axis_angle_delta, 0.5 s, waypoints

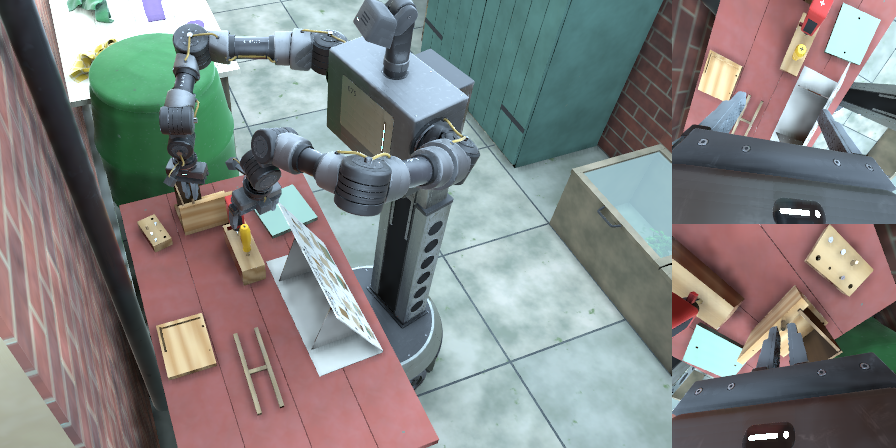R 524 -311 164, 0 0 -100, 72 -69 0, 12. L 500 32 378, 0 -26 -97, -100 0 0, 101. Base. Camera 990 997 1576, -40 -52 -75, -81 58 4

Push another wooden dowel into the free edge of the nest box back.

right position: 0.0 0.0 -0.8; gripper: 0.0
left position: 0.0 0.0 0.0; rotation: -0.96 -0.30 -0.01 0.1
base: 0.0 0.0 0.0
